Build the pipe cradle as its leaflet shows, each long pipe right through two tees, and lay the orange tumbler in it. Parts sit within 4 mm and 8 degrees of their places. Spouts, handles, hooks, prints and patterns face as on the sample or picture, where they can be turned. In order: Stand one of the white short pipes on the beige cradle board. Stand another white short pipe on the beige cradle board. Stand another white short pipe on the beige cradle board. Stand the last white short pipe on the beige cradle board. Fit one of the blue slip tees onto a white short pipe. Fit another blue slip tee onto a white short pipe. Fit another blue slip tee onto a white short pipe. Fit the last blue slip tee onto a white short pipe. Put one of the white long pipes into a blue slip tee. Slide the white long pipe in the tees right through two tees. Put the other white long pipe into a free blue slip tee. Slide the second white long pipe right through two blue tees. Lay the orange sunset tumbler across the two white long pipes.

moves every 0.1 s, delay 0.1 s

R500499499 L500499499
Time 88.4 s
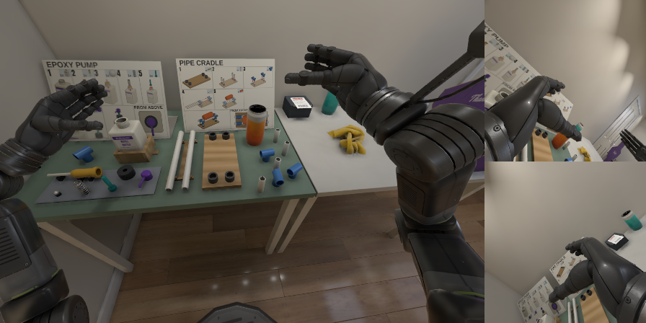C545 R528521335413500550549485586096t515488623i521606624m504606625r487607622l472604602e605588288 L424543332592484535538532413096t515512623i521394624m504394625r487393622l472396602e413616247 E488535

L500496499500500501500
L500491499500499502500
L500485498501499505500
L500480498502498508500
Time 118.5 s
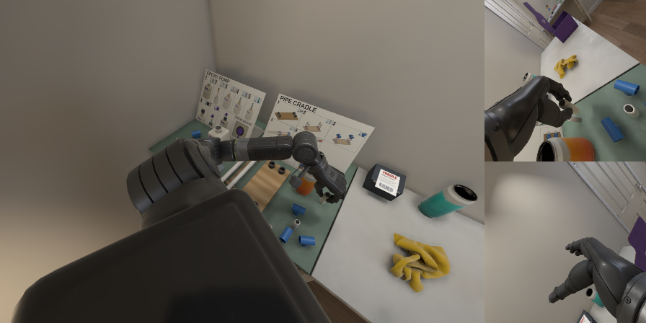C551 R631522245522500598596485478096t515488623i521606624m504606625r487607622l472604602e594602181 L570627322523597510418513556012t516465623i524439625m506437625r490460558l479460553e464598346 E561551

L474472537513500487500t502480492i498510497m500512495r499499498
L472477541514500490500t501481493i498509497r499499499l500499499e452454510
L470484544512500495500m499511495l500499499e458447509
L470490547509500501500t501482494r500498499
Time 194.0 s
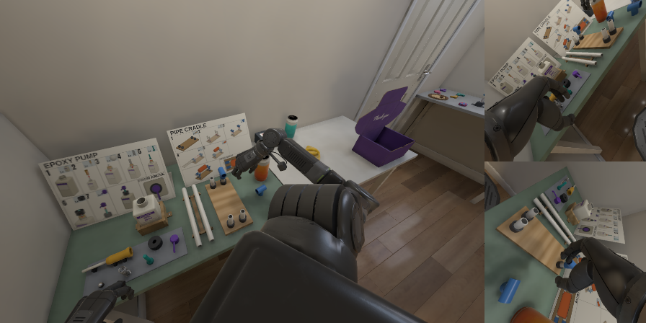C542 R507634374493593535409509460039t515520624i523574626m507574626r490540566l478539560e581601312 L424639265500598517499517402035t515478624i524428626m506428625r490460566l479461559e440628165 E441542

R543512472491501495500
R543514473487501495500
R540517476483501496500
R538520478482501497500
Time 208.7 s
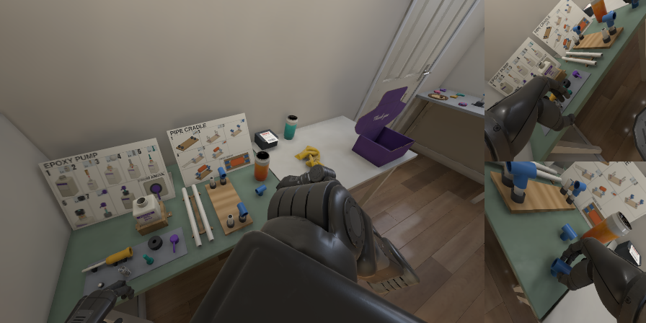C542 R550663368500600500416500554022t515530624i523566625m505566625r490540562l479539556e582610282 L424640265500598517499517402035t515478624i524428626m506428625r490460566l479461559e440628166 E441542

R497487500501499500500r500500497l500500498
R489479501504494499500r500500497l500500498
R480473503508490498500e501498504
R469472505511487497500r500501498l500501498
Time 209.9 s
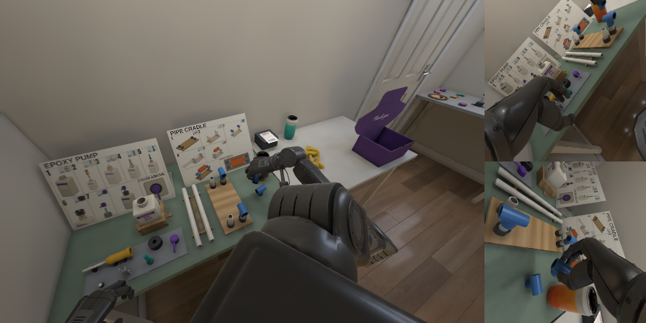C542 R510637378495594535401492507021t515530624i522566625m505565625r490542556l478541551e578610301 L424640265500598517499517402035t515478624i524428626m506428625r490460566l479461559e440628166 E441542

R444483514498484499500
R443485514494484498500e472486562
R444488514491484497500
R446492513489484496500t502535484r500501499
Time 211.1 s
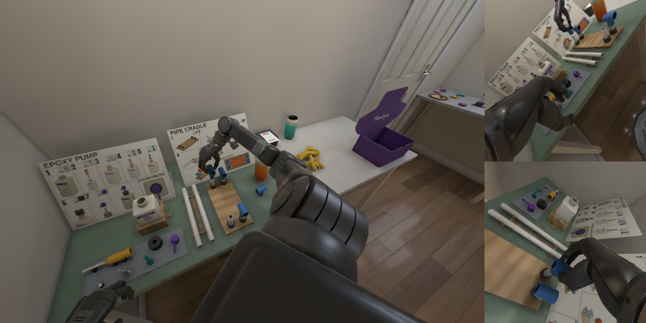C542 R463640389500600499410500456021t513530624i524565625m506566626r490543556l478541551e535596347 L424640265500599517499517401035t515478624i524428626m506428625r490460566l479461559e441628165 E441542

Rt504532486i497483494m499482492
Rt505531487i497485495m499482492
R499498499t505530488m499483492
Rt506530488
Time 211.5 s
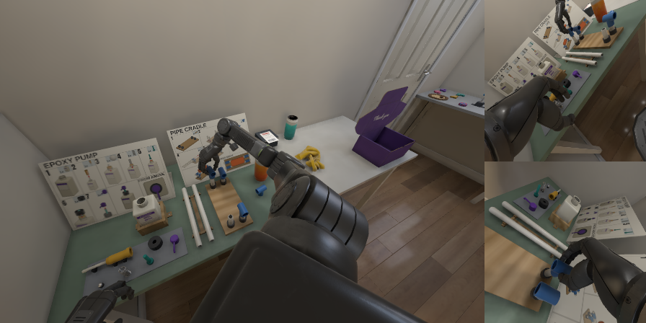C542 R463640389500600500410500456021t512530624i524565625m507566626r490543556l478541551e534596347 L424640265500598517499517402035t515478624i524428626m506428625r490460566l479461559e440628165 E441542

Rt506529488
hold
hold
Rt505532487
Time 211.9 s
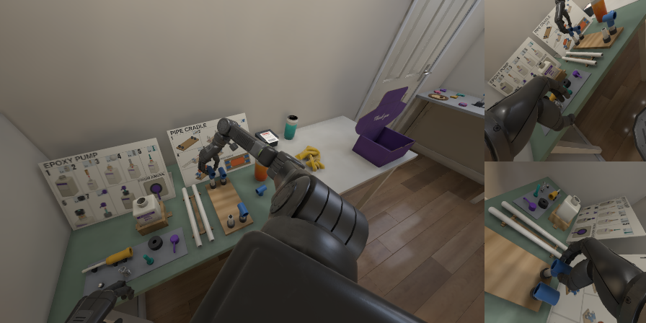C542 R463640389500600500410500456022t513529624i524565625m507566625r490543556l478541551e535596347 L424640265500598517499517402035t515478624i524428626m506428625r490460566l479461559e440628165 E441542

R501499498
hold
hold
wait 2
R500500499500502500500t506532486i498484494m498483492
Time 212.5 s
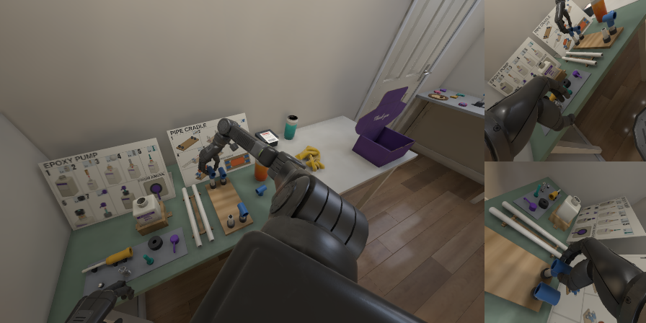C542 R463640389500600500410500456022t513529624i524565625m507566625r490543556l478541551e535596347 L424640265500598517499517402035t515478624i524428626m506428625r490460566l479461559e440628165 E441542

R500501498500504500500
R500502497500505501500
R499503497500504501500t506534485i497483494
R499504498t506535485m500483493
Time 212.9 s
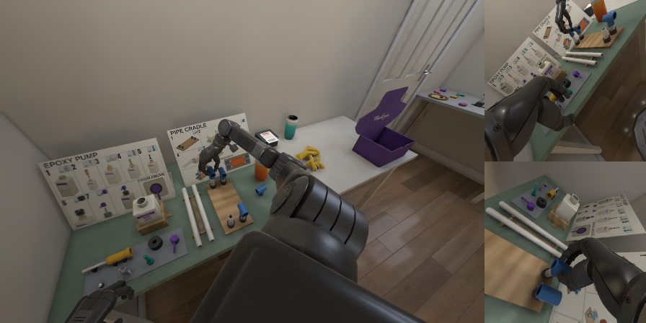C542 R463641388499600500408499460022t515529624i524565625m505566625r490543556l478541551e536597346 L424640265500598517499517402035t515478624i524428626m506428625r490460566l479461559e440628165 E441542

R499505499t505535484m500482492
R500505500i498482493
R500505499m499483492
R500506499
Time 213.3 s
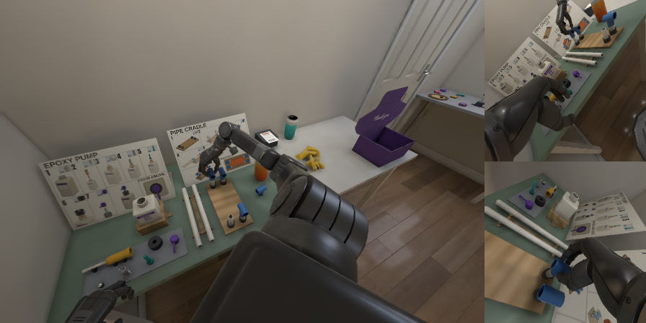C542 R463643388499600500408499461022t516529624i524565625m506565625r490543556l478541551e537598345 L424640265500598517499517402035t515478624i524428626m506428625r490460566l479461559e440628165 E441542

R500508499
R500510499t504537483
R500511499
R500512499
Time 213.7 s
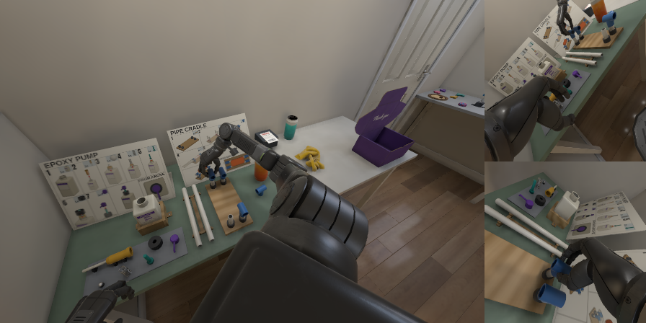C542 R463644389498600500408498461022t516529624i524565625m505565625r490543556l478541551e536599345 L424640265500598517499517402035t515478624i524428626m506428625r490460566l479461559e440628166 E441542

R500514499
R500515499
R500516499
R500517499
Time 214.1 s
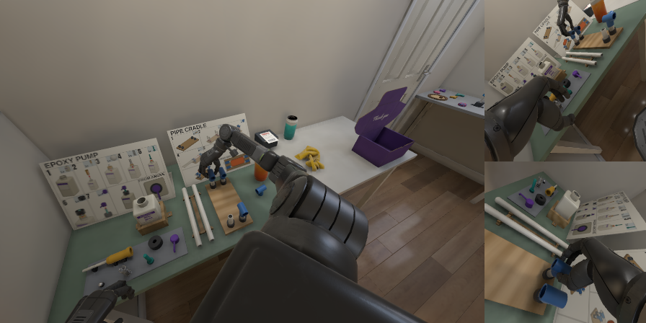C542 R462646389498600500408498461022t516529624i524566625m505565624r490543556l478541551e536599345 L424640266500598517499517402035t515478624i524428626m506428625r490460566l479461559e440628166 E441542

R501517499
R501517499
R501517499
R500518499499500498500
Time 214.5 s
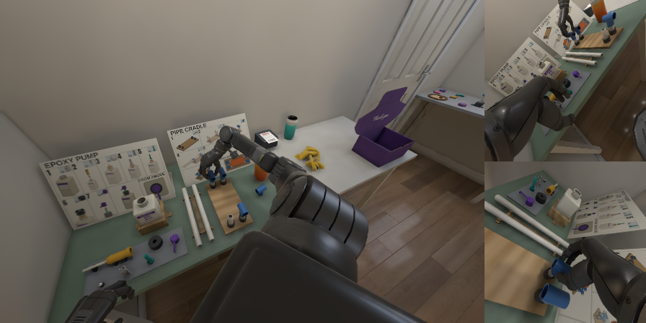C542 R462648389497600501408498461022t515529624i524566625m505565624r490543556l478541551e535600345 L424640266500598517499517402035t515478624i524428626m506428625r490460566l479461559e440628166 E441542

R499500501500500500500
R500500500499500499500
hold
hold
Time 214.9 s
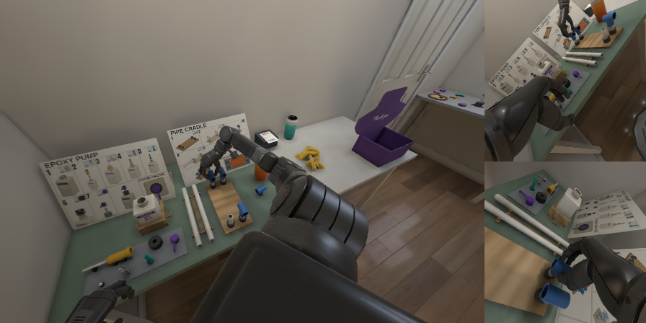C542 R463648389498600500408498461022t515529624i524565625m505565624r490543556l478541551e535600345 L424640265500598517499517402035t515478624i524428626m506428625r490460566l479461559e440628166 E441542

hold
hold
R499499499
hold
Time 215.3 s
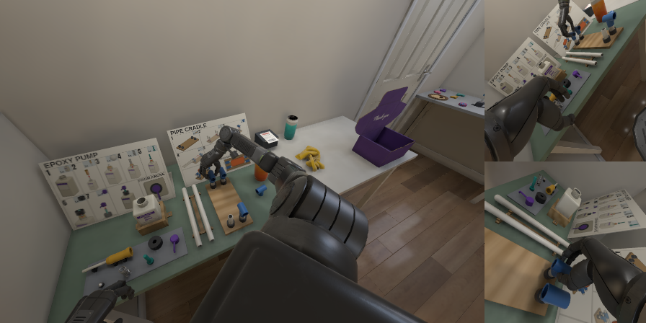C542 R463648389498600500408498462022t515529624i524565625m505565624r490543556l478541551e535600344 L424640265500598517499517402035t515478624i524428626m506428625r490460566l479461559e440628165 E441542

hold
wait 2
R500500499t502520494i498490498m500491497
R501501498t501500500i500499500m500499500
R501501498500500499500t500499500i500501500m500501500
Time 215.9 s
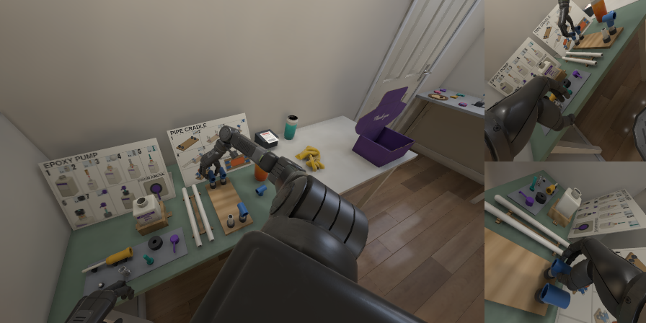C542 R463648388498600500408498462023t515528624i524566625m505566625r490543556l478541551e536600344 L424640265500598517499517402035t515478624i524428626m506428625r490460566l479461559e440628165 E441542

Rt500499500i500501500m500501500
Rt500499500i500502500m500502500
Rt500498500i500502500m500502500
Rt500495500i500505500m500505500r500500503l500500502
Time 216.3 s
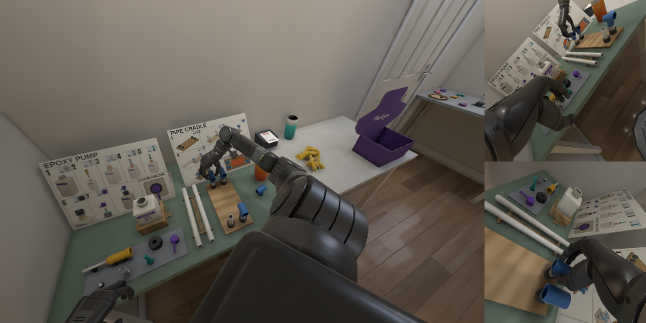C542 R463648388499600500408499462028t515525624i524569625m505569625r490543556l478541551e536600344 L424640265500599517499517402035t515478624i524428626m506428625r490460566l479461559e440628165 E441542

Ri500505500m501505500r500499503l500499503
Rt500498500i500502500m501502500r500498507l501498506
Ri500499500r500499504
Rl500500503
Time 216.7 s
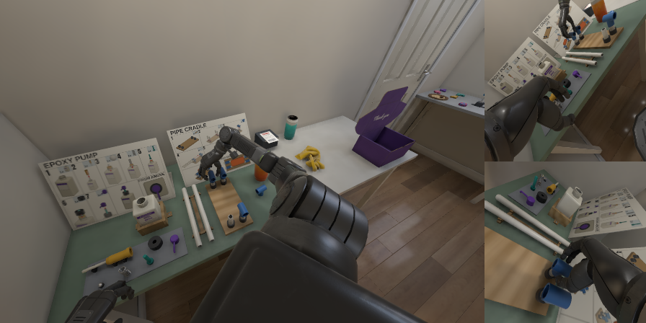C542 R463648388499600499408499462036t515522624i524572625m506572625r490541562l479539557e536600344 L424640265500598517499517402035t515478624i524428626m506428625r490460566l479461559e440628165 E441542

Rr500500502l500500502
hold
R499498499r500500502
R500495499r500500502l500500501
R500490499
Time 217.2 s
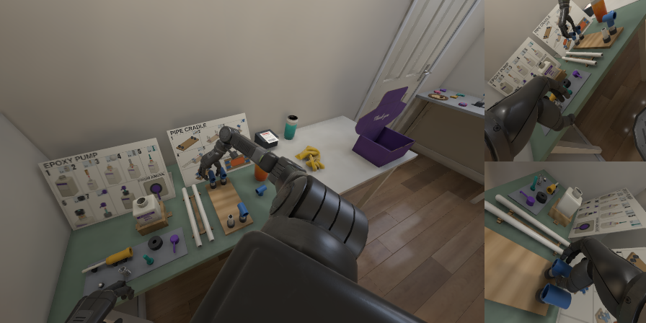C542 R463648388499600499408499462035t515522624i524571625m506572625r490541564l479539559e536600344 L424640265500598517499517402035t515478624i524428626m506428625r490460566l479461559e440628165 E441542

R501484499501502500500
R504477499501506501500r500499501
R510477498503511501500
R518481496504515502500
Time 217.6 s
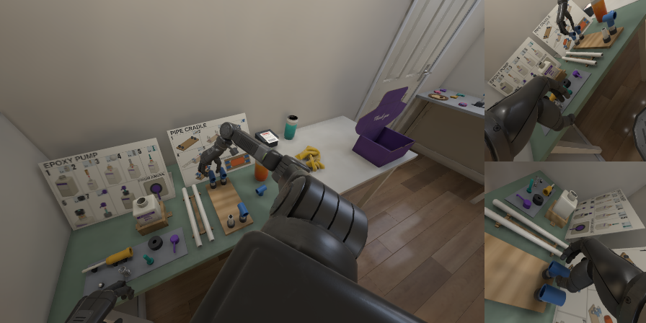C542 R464642388498600501406499466035t515522624i524571625m506572625r490540566l478539559e539598344 L424640265500599517499517402035t515478624i524428626m506428625r490460566l479461559e440628165 E441542

R524486494506517503500
R527489493506517504500
R529492493506517504500
R530495494506518504500
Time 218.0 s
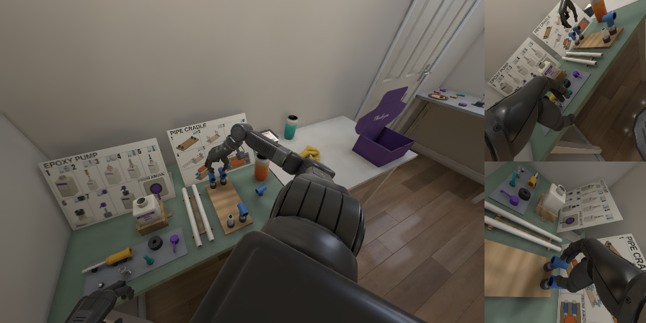C542 R473636386495599509401496489035t515522624i524571625m506572625r490540566l478539559e555597340 L424640265500598517499517402035t515478624i524428626m506428625r490460566l479461559e440628165 E441542

R532497494505519504500
R534499494504519503500
R535500494503519502500
R535502495501519502500
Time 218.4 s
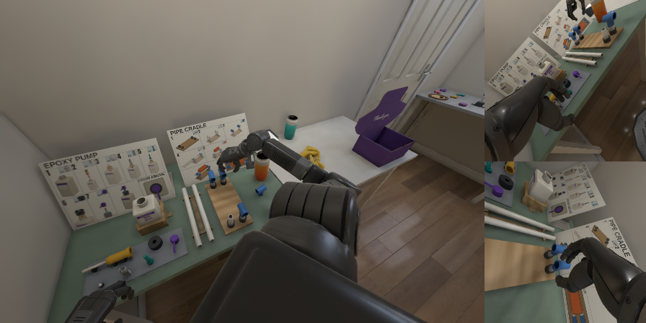C542 R488635385493598518402490517035t515522624i524571625m506572625r490540566l478539559e572601323 L424640265500598517499517402035t515478624i524428626m506428625r490460566l479461559e440628165 E441542

R535503495499519501500
R534505495498519501500
R533506495497519500500
R532508496495519500500
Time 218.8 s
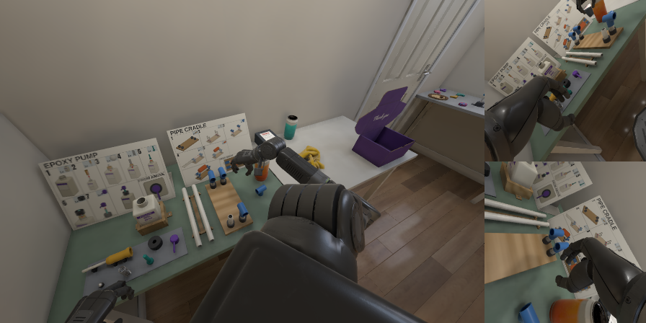C542 R501637383495598518409488540035t515522624i524571625m506572625r490540566l478539559e576605313 L424640265500598517499517402035t515478624i524428626m506428625r490460566l479461559e440628165 E441542

R531509497493518500500
R530512497492518500500
R528514497492517499500
R526517497492517499500
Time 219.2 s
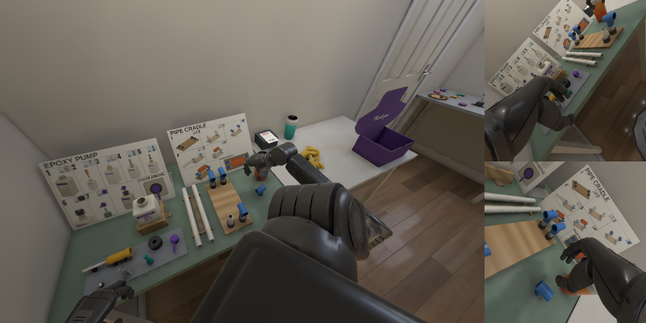C542 R515642381499600508424494564035t515522624i524571625m506572625r490540566l478539559e579608302 L424639265500598517499517402035t515478624i524428626m506428625r490460566l479461559e440628166 E441542

R522519498493516499500
R516520498494514500500
R509519499496511500500
R504515499498507499500
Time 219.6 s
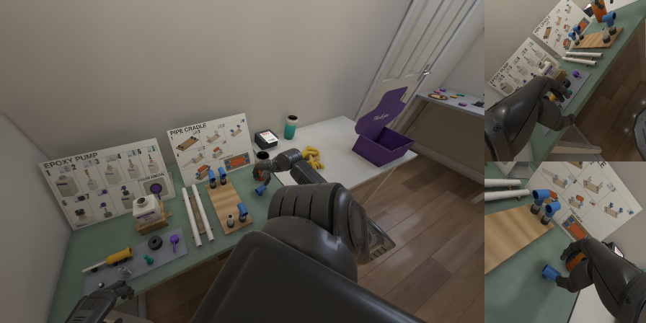C542 R523650380500600499438500578035t515522624i524571625m506572625r490540566l478539559e578611297 L424639265500598517499517402035t515478624i524428626m506428625r490460566l479461559e440628166 E441542

R500509500500504499500
hold
R499501500
hold
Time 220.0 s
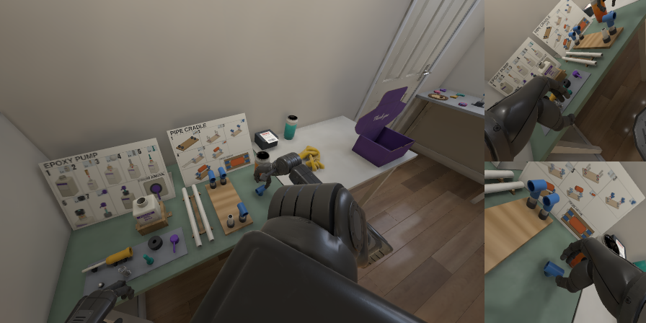C542 R523653380500600499441501581035t515522624i524571625m506572625r490540566l478539559e577612296 L424640265500598517499517402035t515478624i524428626m506428625r490460566l479461559e440628166 E441542

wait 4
R498499500
hold
hold
hold
R498502500t500498500i500503500m500502500
R497505501
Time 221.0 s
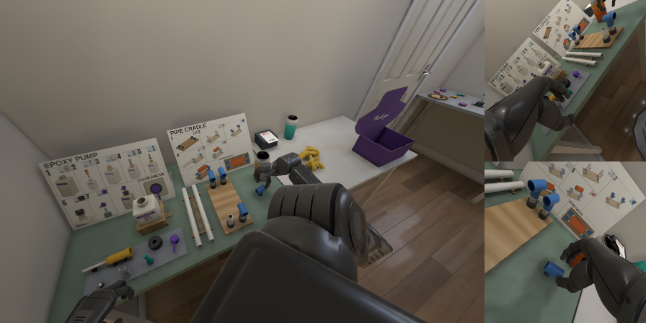C542 R523653381500600499441501580035t515522624i524571625m506572625r490540566l478539559e577612296 L424640265500598517499517402035t515478624i524428626m506428625r490460566l479461559e440628166 E441542

R497511501500501500500t500498500
R497516501
R498519500
R499518500
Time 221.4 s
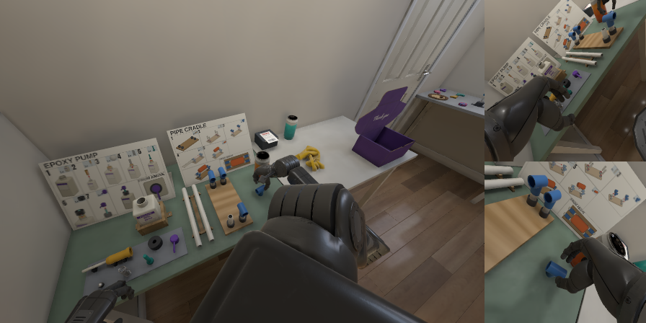C542 R522657381500600499441501581039t515520624i524574625m506574625r490540566l478539559e576613296 L424640265500598517499517402035t515478624i524428626m506428625r490460566l479461559e440628166 E441542

R499513500
R499508500
hold
hold
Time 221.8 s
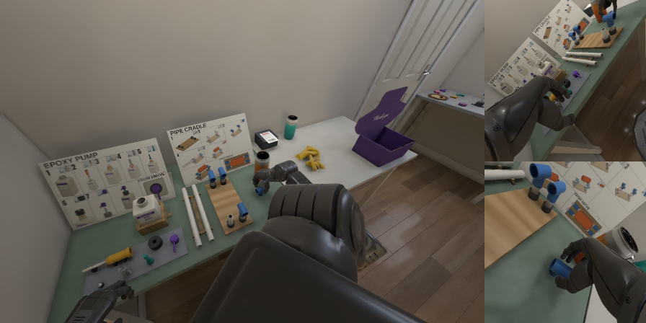C542 R522663381500600499441501581039t515520624i524574625m506574625r490540566l478539559e574615295 L424639265500598517499517402035t515478624i524428626m506428625r490460566l479461559e440628166 E441542

hold
R498499499501501501500t500503500i500497500m500498500
R498499498t500509500i500491500m500492500
Rt500512500i500488500m500489500
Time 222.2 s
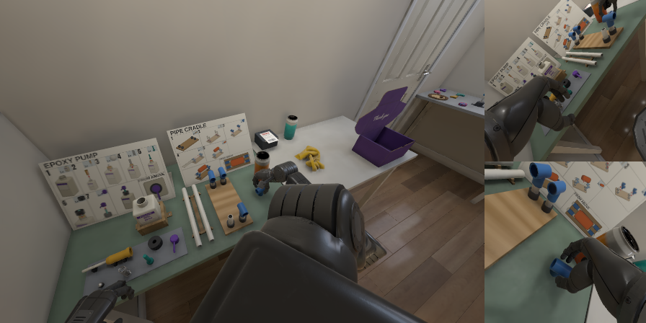C542 R522663381499600500442500581033t515523624i524571626m506571625r490540566l478539559e574615294 L424640265500598517499517402035t515478624i524428626m506428625r490460566l479461559e440628166 E441542

R499498500t500502500i500497500m500498500
R499498500t501510497i499496498m500497498r500500499l501500499
Rt503526491i498489496m500490495r500500497l501500498
Rt505537484i497482494m499483493l501500497
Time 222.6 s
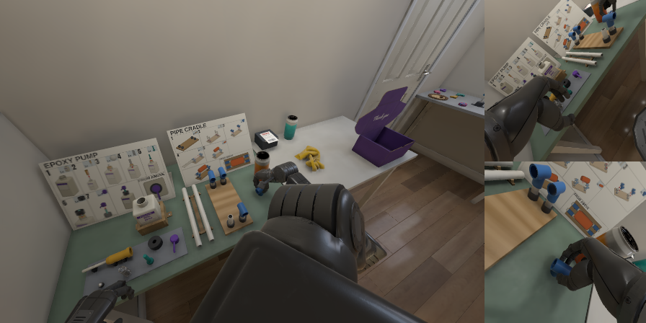C542 R522663381499600500442499581023t515529624i524567625m506567624r490540565l479539558e574615294 L424640265500598517499517402035t515478624i524428626m506428625r490460566l479461559e440628166 E441542

R499497500t504534485i497482494r500500497
R499493500t504535485i497480493m499482493r500500497l500500498
R498488499501499500500r500500497l500500498
R496482496503494500500r500500497l500500498
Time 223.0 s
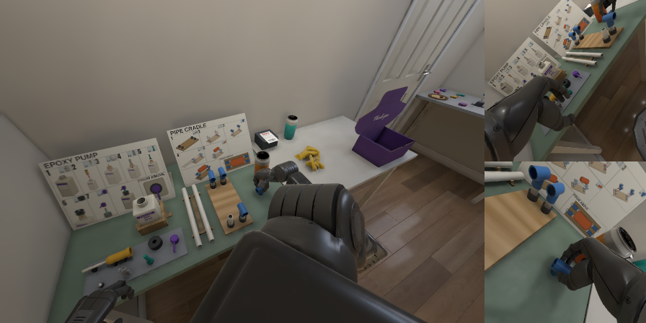C542 R522661381499600501442499581021t515530624i522566625m506566625r491540561l479540555e575614294 L424639265500598517499517402035t515478624i524428626m506428625r490460566l479461559e440628166 E441542

R494478492505489499500
R491476488508486499500t504535484r500501497l500501498
R488476484511485499500
R486477481512484500500e510494484
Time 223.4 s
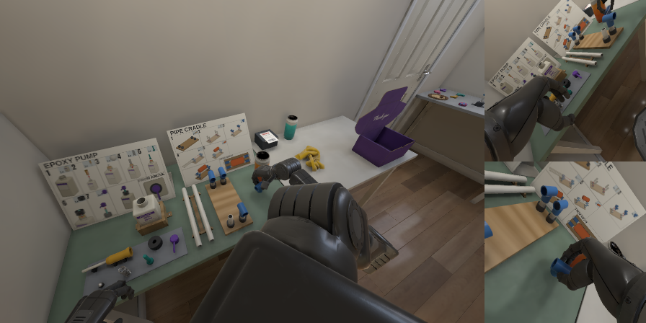C542 R520653378499600509431493572021t515530624i522566625m506566625r491540558l479540553e579611293 L424639265500598517499517402035t515478624i524428626m506428625r490460566l479461559e440628165 E441542

R485478480512484499500i499480493r499501499l500501498e510493484
R484479479511484499500
R483480479511484498500
R482481478510483498500i497481493r500501499
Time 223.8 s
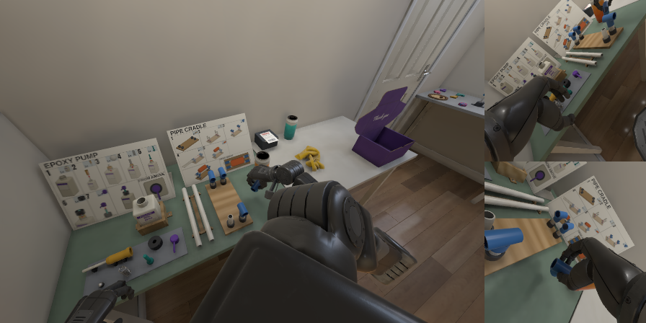C542 R514644370497596526415483550021t515530624i525566625m506566625r490541557l478541551e584607286 L424640265500598517499517402035t515478624i524428626m506428625r490460566l479461559e440628166 E441542

R481481477509482498500
R481481475506481498500
R480481474504481497500
R479483476501481496500e508487515
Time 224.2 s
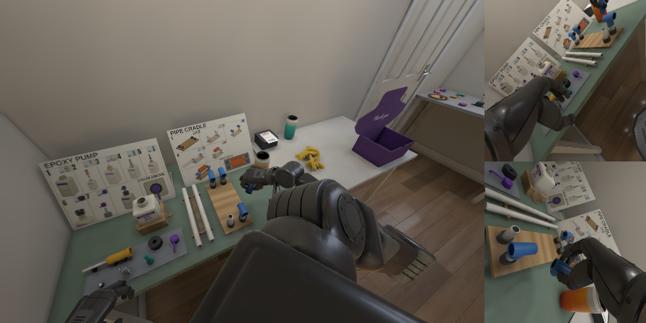C542 R506636360492594534405482525021t515530624i524566625m506566625r490542556l478541551e589601287 L424640265500598517499517402035t515478624i524428626m506428625r490460566l479461559e440628166 E441542

R479485479499481496500e499497517
R479487481496481496500e497497524
R480488481494481495500e499492531
R481491480492482495500e499487536
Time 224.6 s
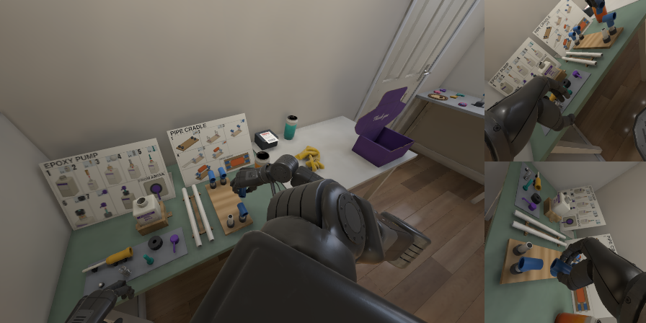C542 R499632353489595530401488504021t515530624i524566625m506566625r490542556l478541551e589600293 L424640266500598517499517402035t515478624i524428626m506428625r490460566l479461559e440628166 E441542

R482494479491483494500
R483498479490484494500
R483501480490485494500
R484505482489484494500
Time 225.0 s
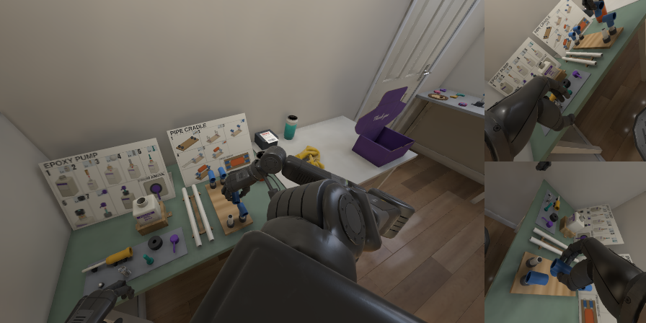C542 R492630343492599514402495479021t515530624i524566625m506566625r490542556l478541551e587593311 L424639265500598517499517402035t515478624i524428626m506428625r490460566l479461559e440628166 E441542

R486509486490485494500
R489515490492486494500
R491519492494488496500
R494518495496491498500
